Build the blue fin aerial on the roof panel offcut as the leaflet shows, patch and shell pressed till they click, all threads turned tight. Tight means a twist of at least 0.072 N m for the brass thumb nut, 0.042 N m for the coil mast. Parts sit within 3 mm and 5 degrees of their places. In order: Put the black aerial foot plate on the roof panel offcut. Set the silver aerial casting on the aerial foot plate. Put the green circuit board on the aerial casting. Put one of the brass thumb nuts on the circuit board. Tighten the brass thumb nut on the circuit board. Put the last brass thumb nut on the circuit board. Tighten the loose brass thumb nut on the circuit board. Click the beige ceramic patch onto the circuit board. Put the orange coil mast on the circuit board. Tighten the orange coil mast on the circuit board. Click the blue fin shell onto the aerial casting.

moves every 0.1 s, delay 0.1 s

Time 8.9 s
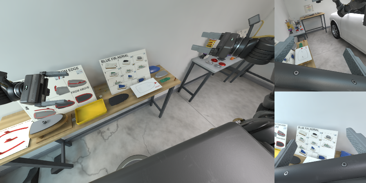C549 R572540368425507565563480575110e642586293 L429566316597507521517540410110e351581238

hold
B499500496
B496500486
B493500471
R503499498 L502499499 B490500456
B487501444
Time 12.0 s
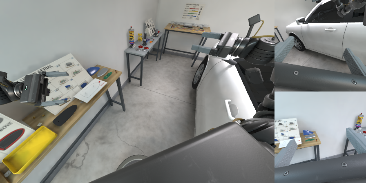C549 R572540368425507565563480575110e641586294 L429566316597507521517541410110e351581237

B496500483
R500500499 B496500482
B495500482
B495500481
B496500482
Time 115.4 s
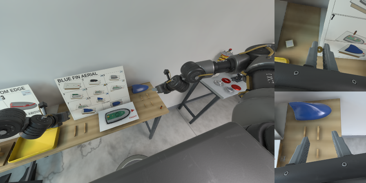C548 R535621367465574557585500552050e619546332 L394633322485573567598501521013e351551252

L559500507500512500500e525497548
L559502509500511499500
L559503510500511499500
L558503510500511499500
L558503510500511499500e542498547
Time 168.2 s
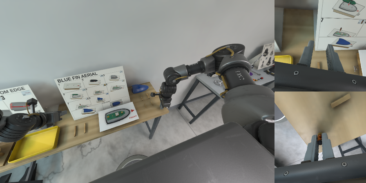C549 R547652345500600500491500600009e599551344 L391621317492574566599500512028e347543238

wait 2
R500495500
R499489500
R491483500500496500500
R480480500500490500500
R464482501500483500500
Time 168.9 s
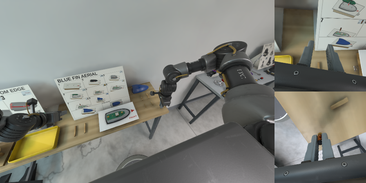C549 R545647345500600500487500599009e598549344 L391621317492574566599500512028e347543238

R453487501500478499500e452488515
R446490500500475499500e443490514
R444491500500474500500e445489511
R445490499500473500500
R446490498501473500500
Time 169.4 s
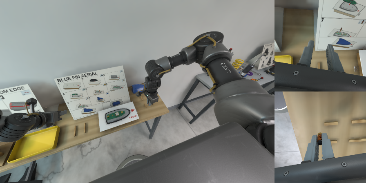C549 R520641344501600500448500585009e575543350 L391621317492574566599500512028e347543238

R446492497501474500500
R445491496501474501500
R445492494500474501500
R446493491501474500500
R447494487501474500500
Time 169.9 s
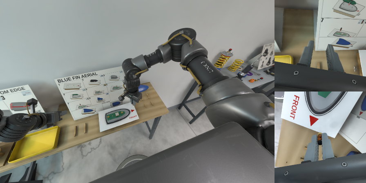C549 R488637342500600502412500547009e541539349 L391622317492574566599500512028e347543238

R449496482500474500500
R452499476499475500500
R457502470499476500500
R465504470499480500500
R473505473499484500500
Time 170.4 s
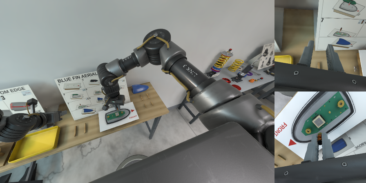C549 R465636329500600500400500506009e518539340 L391622317492574566599500512028e347543239

R482505481500489500500
R490504488500494500500
R496502494500497500500
hold
hold
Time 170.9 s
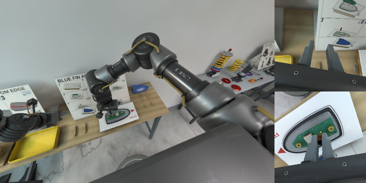C549 R459638323501600500400501494009e511540337 L391622317492574566599500512028e347543238

hold
R500501500
R500503500
R500504501
R500505501
R500505500
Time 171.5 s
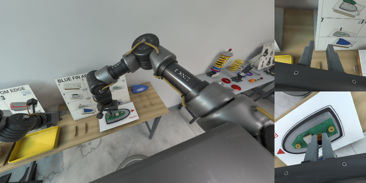C549 R459639323501600500400501494009e511541337 L391622317492574566599500512028e347543238

R500505500
R500500500
hold
hold
hold
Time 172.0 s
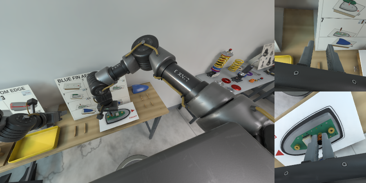C549 R459641323501600500400501494009e511542337 L391622317492574566599500512028e347543238

hold
hold
hold
hold
hold
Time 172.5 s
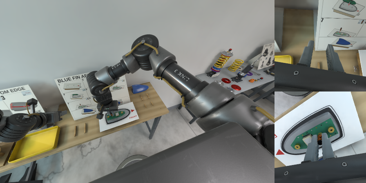C549 R459640323501600500400501494009e511541337 L391622317492574566599500512028e347543238

R500501500
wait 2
R501500500
R501501500
R501502500
R500502500
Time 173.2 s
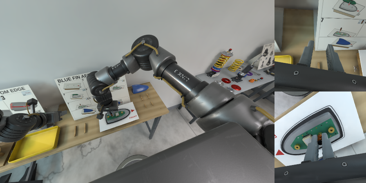C549 R459641323501600500400501494009e511542337 L391622317492574566599500512028e347543238

hold
hold
R500501500500523500500
R501501500500547501500
R501501500500558501500
R501501500500558500500e503508503
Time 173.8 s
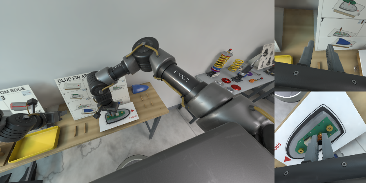C549 R459641323500600500403500526009e511544338 L391622317492574566599500512028e347543239

R500501500500559500500e501505501
R500501500500559500500e501502501
R500501500500559500500e501502501
R500501500500558500500e500500500
R500501500500559501500e502500501
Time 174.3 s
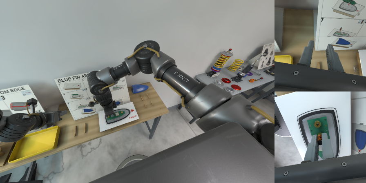C549 R459641323501600500485500599009e512547338 L391621317492574566599500512028e347543239

R500501500500559501500e502499501
R500501500500559500500e500500500
R500501501500559500500e500500500
R500501501500558500500e500501500
R500501501500558500500e500501500
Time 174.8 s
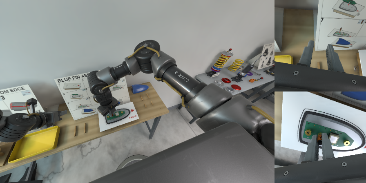C549 R459641323500600500572500570009e512546338 L391621317492574566599500512028e347543239

R500501501500558500500e501501501
R500501501500559500500e501503501
R500501501500559500500e500500500
R500501501500559500500e500501500
R500501501500559500500e500501500
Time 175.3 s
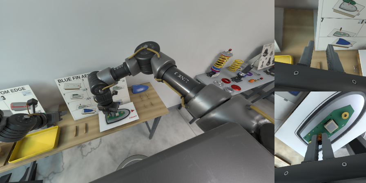C548 R459641323500600500593500463009e512547339 L391622317492574566599500512028e347543239

R500501501500559500500e500502500
R500501501500558500500e498499498
R501501501500558500500e500499500
R501501501500558500500e501499501
R501501501500558500500e501501501
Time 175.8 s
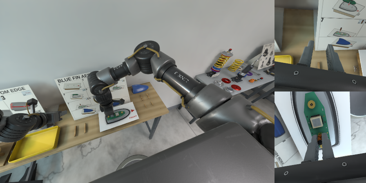C549 R459641323500600500524500403009e512547338 L391622317492574566599500512028e347543239

R501501501500559500500e499499499
R501501501500555500500
R501501501500536500500
R501501501500514500500
hold
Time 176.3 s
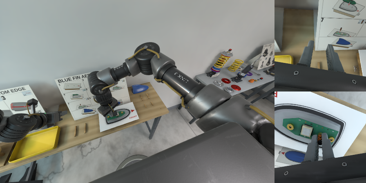C548 R459641323500600500436500423009e513549339 L391622317492574566599500512028e347544239

hold
R500500500500500500500
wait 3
R500500500500500500508
hold
hold
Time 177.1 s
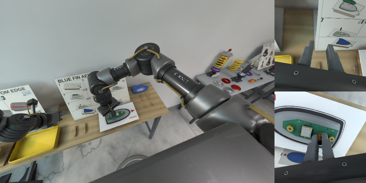C549 R459641323500600500434500425012e513549339 L391622317492574566599500512028e347543239

hold
R501500500500490500500
R501500500500469500500
R500500500500451500500
R500500500500443500500e494485495
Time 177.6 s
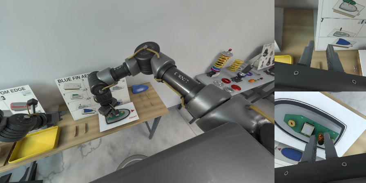C549 R459641323500600500459500409017e512548338 L391622317492574566599500512028e347543238

R500500500501441500500
R500500500500441500500
R500500500500441500500e495485495
R501500500500442500500
R501499500500441500500
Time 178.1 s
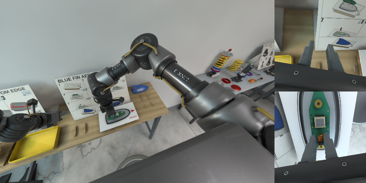C549 R459641323500600500559500419017e510540336 L391622317492574566599500512028e347543238

R500500499500441500500
R500500499500441500500e496493496
R500500500500442500500e499498499
R501500500500441500500
R501500500500441500500e500500500
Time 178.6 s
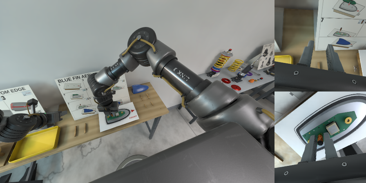C549 R459642323500600500598500522017e508535334 L391622317492574566599500512028e347543238

R500499500500442500500e501501501
R500500500500441500500e502503502
R500500500500440500500e500500500
R501500500500441500500e500500500
R501500500500441500500e500500500
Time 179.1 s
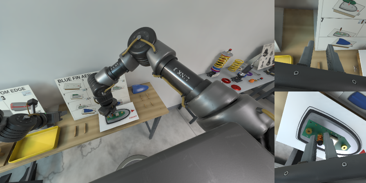C549 R459641323500600500539500592017e508535334 L391622317492574566599500512028e347544238

R500500500500441500500e499499499
R500500500500442500500e500501500
R500499501500442500500e499499499
R500500500500441500500e501501501
R500500500500441500500e498501499
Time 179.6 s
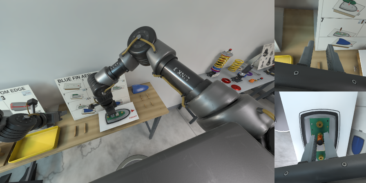C549 R459641323500600500431500573017e508535334 L391622317492574566599500512028e347543238

R500500500500441500500e498501499
R500500501500441500500
R500500500500449500491
R501499500500472499500
hold
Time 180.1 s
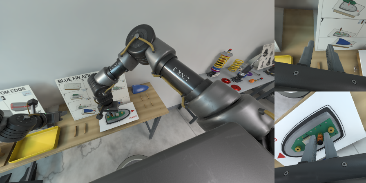C549 R459642323500600500400500493010e506533332 L391622317492574566599500512028e347544238

R501500500500499500500
R501500500500509500500
R501500500500531500500
R501500500500550500500
R501500500500558500500
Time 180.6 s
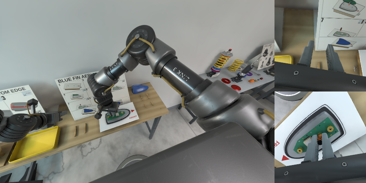C549 R459642323500600500402500520009e507534333 L391622317492574566599500512028e347544238

R500500500500559500500
R500500500500560500500
R500500500500559500500
R500500500500560500500
R500500500500559500500
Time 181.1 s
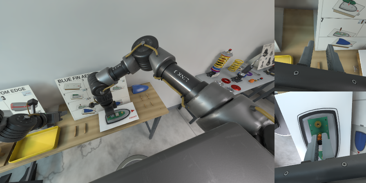C549 R459642323501600500470501595009e511542337 L391622317492574566599500512028e347544238

R499500500500560500500
R499500500500559500500e502505502
R499500500500559500500e500499500
R499500501501559500500e499498499
R499500501501560500500e501501502
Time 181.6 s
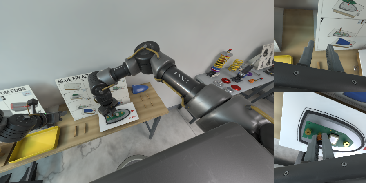C548 R459641323500600499569500573009e512547338 L391622317492574566599500512028e347543239

R500500501500560500500e501499501
R500500501500559500500e501500501
R500500501501559500500e499499499
R500500502501559500500e500501500
R500500502500559500500e500498500
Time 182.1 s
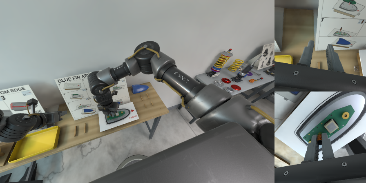C549 R459641323500600500597500474009e512547338 L391622317492574566599500512028e347543239

R500500502500560500500e500499500
R501500502501560500500e499499499
R501500502501559500500e500499500
R501500501500559500500e500498500
R501500501500559500500e500500500
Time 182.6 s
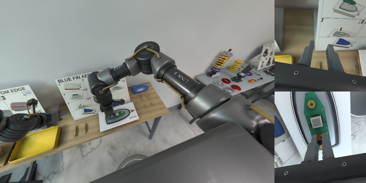C549 R459641323499600500524500403009e513547339 L391622317492574566599500512028e347543239

R501500501500560499500e500502501
R501500501500559499500e499499500
R501500501500550500500
R501500500501529500500
hold
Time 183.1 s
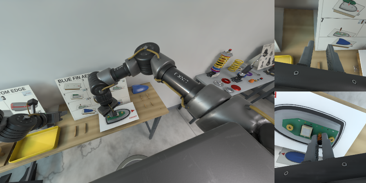C548 R459642323500600500433500425009e513548339 L391622317492574566599500512028e347544239

R501500500
hold
R501500500500500500508
hold
hold
hold
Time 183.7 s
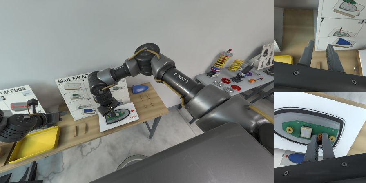C549 R459642323500600500431500428017e513549339 L391622317492574566599500512028e347544238

R500500500500491500500
R500500500500469500500
R500500500500450500500e496485497
R500499499500442500500
R500499499500440500500
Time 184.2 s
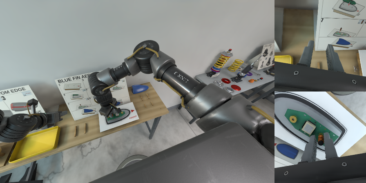C549 R459642323500600500484500401017e511545337 L391622317492574566599500512028e347544238

R500500499500440500500
R500500500500440500500e494485494
R500500500500441500500
R500499500500441500500e493482492
R501499500500440500500e497489496
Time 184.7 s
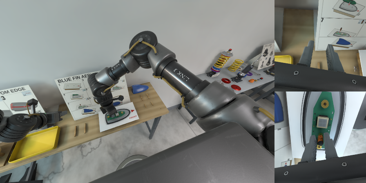C549 R459642323500600500579500439017e509536335 L391622317492574566599500512028e347544238

R501500500500440500500
R500500500500440500500e501502501
R500500500500441500500
R501500500500441500500e501501501
R501500500500441500500e501501501
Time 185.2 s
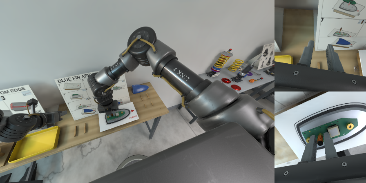C549 R459642323500600500591500541017e508535334 L391622317492574566599500512028e347543238

R500500500500441500500e500500500
R500500500500441500500e500500500
R500499500500440500500e500499500
R500500500500440500500e501501501
R500500500500441500500e500501500
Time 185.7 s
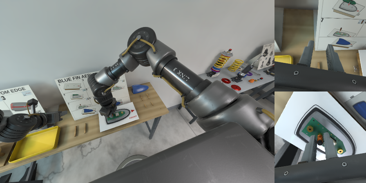C549 R459642323500600500519500598017e508535334 L391622317492574566599500512028e347544238

R501500500500440500500e500500500
R501500500500441500500e500500500
R500500500500449500491
R500500500500471500500e500500500
hold
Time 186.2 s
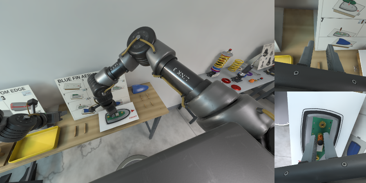C549 R459642323500600500429500571010e508535334 L391622317492574566599500512028e347544238

hold
R500499500500509500500
R500500500500531500500
R500500500500550500500
R500500500500558500500
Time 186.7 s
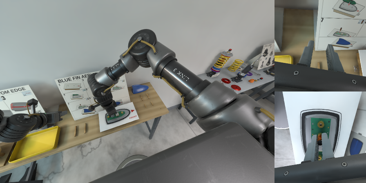C549 R459642323500600500459500591009e509539335 L391622317492574566599500512028e347544239

R500500500500559500500
R500500500500559500500
R500500500500559500500
R500500500500560500500e505513504
R500500500500560500500
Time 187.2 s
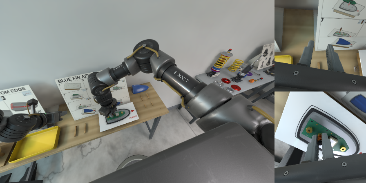C549 R459642323500600500551500586009e512545338 L391622317492574566599500512028e347544238

R500500501500560500500e502503502
R500500501500559500500
R500500501501560500500e499498499
R500500501500560500500e500498500
R500500501500560500500e499496499
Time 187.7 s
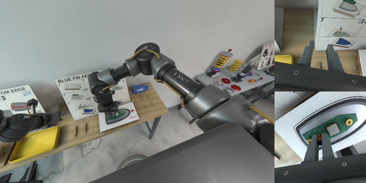C549 R459641323500600500599500485009e512548339 L391622317492574566599500512028e347543239

R500500501500559500500e499497499
R500500501501559500500e499496500
R500500501501560500500e499501499
R501500501500560500500e500498500
R501500501500560500500e501500501
